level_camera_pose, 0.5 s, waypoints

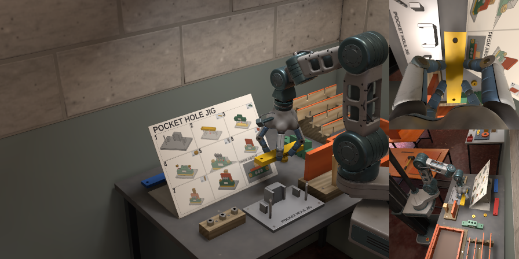R 251 790 1443, -2 100 5, 16 -4 99, 54, tips 0 -36 156, 39 0 157, 0 37 157, -37 0 157. Base. Camera 926, -2 44 90, 100 4 0
R563697611498600505516496599054t500500500i500500500m500500500r500500500 B500500500

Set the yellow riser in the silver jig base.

R563700577497600504519497598039t500512496i482498494m499481493r518498494
